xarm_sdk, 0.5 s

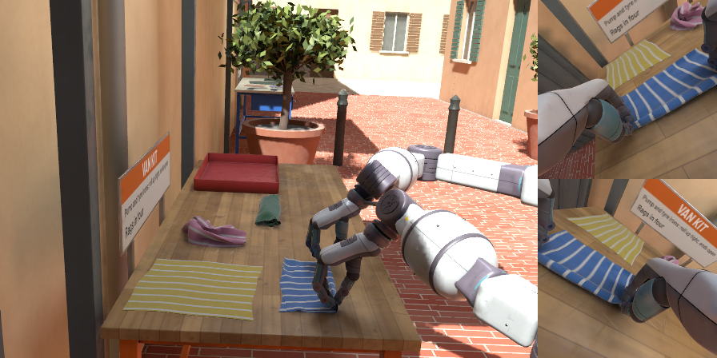R 790 -156 882, 3 0 -100, 100 1 3, 0, tips 22 50 152, 30 69 154, 6 68 153. L 792 79 883, 4 0 -100, -100 0 -4, 0, tips 22 -50 152, 30 -69 155, 6 -67 153. Base. Camera 964 1219 1459, -1 -97 -26, -100 -1 4
right.set_servo_cartesian([790.1, -156.4, 881.8, 178.2, 0.1, 90.3])
right.set_gripper_position(0)
right.move_thumb(21.7, 49.7, 151.9)
right.move_index(29.9, 69.1, 154.1)
right.move_middle(5.7, 67.6, 153.4)
left.set_servo_cartesian([791.9, 79.4, 882.5, -177.7, 0.2, -90.0])
left.set_gripper_position(0)
left.move_thumb(21.7, -50.4, 152.0)
left.move_index(30.0, -69.5, 154.7)
left.move_middle(5.8, -67.2, 153.4)
base.move(0.0, 0.0, 0.0)

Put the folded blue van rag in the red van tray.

right.set_servo_cartesian([778.7, -156.4, 881.2, 178.3, 0.2, 90.3])
right.set_gripper_position(107)
right.move_thumb(21.4, 41.3, 153.2)
right.move_index(29.9, 75.4, 154.5)
right.move_middle(5.7, 74.6, 154.3)
left.set_servo_cartesian([781.2, 79.0, 882.3, -177.7, 0.2, -90.0])
left.set_gripper_position(96)
left.move_thumb(21.6, -41.0, 153.4)
left.move_index(29.9, -73.8, 154.6)
left.move_middle(5.8, -74.6, 154.7)
base.move(0.1, -0.2, 0.0)
